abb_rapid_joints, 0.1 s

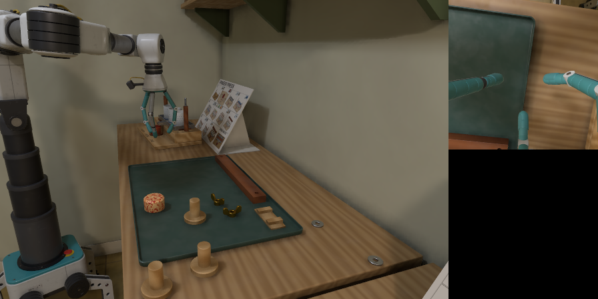R joints 74 88 -79 133 85 -86 -2, 392 -411 135, 1 0 -100, 68 73 1, 63, tips 0 -38 199, 33 19 199, -33 19 200. Torso joints 432. Base. Camera -89 -1382 426, 60 74 -32, 78 -63 1
MoveAbsJ [73.9,88.1,-79.3,133.1,84.8,-85.9,-2.1], vmax, fine, tool0;
g_MoveTo 63.4;
Set_thumb [0.0,-38.2,199.4];
Set_index [32.9,19.4,199.3];
Set_middle [-32.7,19.0,199.8];
Set_torso [431.7];
Set_base [0.0,0.0,0.0];

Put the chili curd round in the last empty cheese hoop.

MoveAbsJ [72.7,96.9,-80.7,132.0,85.6,-82.4,-11.7], vmax, fine, tool0;
g_MoveTo 63.5;
Set_thumb [0.0,-37.7,199.5];
Set_index [32.5,18.8,199.4];
Set_middle [-32.3,18.6,199.8];
Set_torso [430.4];
Set_base [0.0,-0.1,0.0];
